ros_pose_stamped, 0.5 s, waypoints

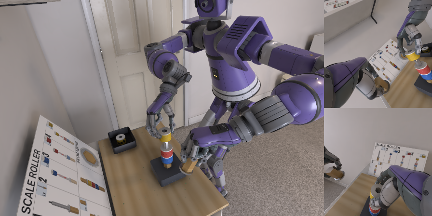R 507 291 211, 0 46 -89, 100 1 0, 37, tips 15 21 124, 24 72 125, 6 74 125, -10 43 56. L 511 458 232, 41 -11 -91, -82 40 -41, 12, tips 15 -28 124, 15 -66 125, 7 -45 63, -10 -43 55. Base. Camera 712 745 607, -35 -78 -51, -90 44 -7
right_pose: {position: {x: 0.5070, y: 0.2909, z: 0.2112}, orientation: {x: -0.682, y: -0.692, z: -0.167, w: 0.167}}
right_gripper: {position: 0.0365}
right_thumb: {thumb_x: 0.0149, thumb_y: 0.0214, thumb_z: 0.1241}
right_index: {index_x: 0.0239, index_y: 0.0718, index_z: 0.1249}
right_middle: {middle_x: 0.0062, middle_y: 0.0741, middle_z: 0.1252}
right_ring: {ring_x: -0.0099, ring_y: 0.0429, ring_z: 0.0556}
left_pose: {position: {x: 0.5109, y: 0.4582, z: 0.2315}, orientation: {x: -0.526, y: 0.823, z: -0.158, w: 0.147}}
left_gripper: {position: 0.0124}
left_thumb: {thumb_x: 0.0154, thumb_y: -0.0279, thumb_z: 0.1236}
left_index: {index_x: 0.0155, index_y: -0.0657, index_z: 0.1248}
left_middle: {middle_x: 0.0065, middle_y: -0.0448, middle_z: 0.0626}
left_ring: {ring_x: -0.0100, ring_y: -0.0428, ring_z: 0.0554}
base: {forward: 0.0000, left: 0.0000, turn_left: 0.000}

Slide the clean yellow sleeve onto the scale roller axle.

right_pose: {position: {x: 0.5071, y: 0.2910, z: 0.1974}, orientation: {x: -0.685, y: -0.689, z: -0.168, w: 0.166}}
right_gripper: {position: 0.0210}
right_thumb: {thumb_x: 0.0160, thumb_y: 0.0425, thumb_z: 0.1191}
right_index: {index_x: 0.0227, index_y: 0.0620, index_z: 0.1229}
right_middle: {middle_x: 0.0058, middle_y: 0.0640, middle_z: 0.1221}
right_ring: {ring_x: -0.0099, ring_y: 0.0429, ring_z: 0.0555}
left_pose: {position: {x: 0.5112, y: 0.4580, z: 0.2316}, orientation: {x: -0.528, y: 0.820, z: -0.161, w: 0.149}}
left_gripper: {position: 0.0000}
left_thumb: {thumb_x: 0.0166, thumb_y: -0.0413, thumb_z: 0.1202}
left_index: {index_x: 0.0169, index_y: -0.0525, index_z: 0.1211}
left_ring: {ring_x: -0.0099, ring_y: -0.0417, ring_z: 0.0565}
base: {forward: 0.0004, left: 0.0000, turn_left: 0.000}
